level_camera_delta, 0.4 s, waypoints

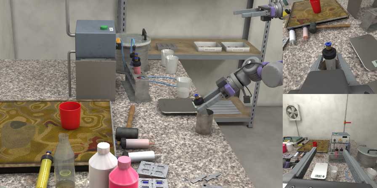R 438 364 1739, -98 11 -18, -17 9 98, 80. L 251 647 1400, -74 67 5, 7 0 100, 43. Camera 755, 2 40 92, 100 -4 0

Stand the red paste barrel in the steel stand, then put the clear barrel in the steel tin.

R500500500 L538475497
